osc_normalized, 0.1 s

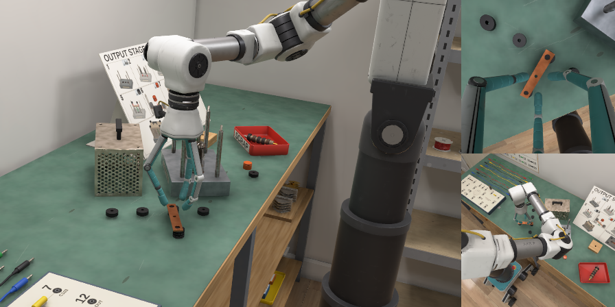R 394 -36 57, 0 0 -100, -86 -52 0, 38, tips 0 -25 200, 22 13 199, -21 13 199. Base. Camera 8 906 560, 27 -89 -36, -94 -32 9

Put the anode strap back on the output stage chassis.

[0.002, 0.003, -0.050, -0.004, -0.011, -0.015, 0.57, 0.000, 0.000, 0.000, 0.000, 0.000, 0.000, 0.000, 0.000, 0.000, 0.000, 0.000, 0.000]
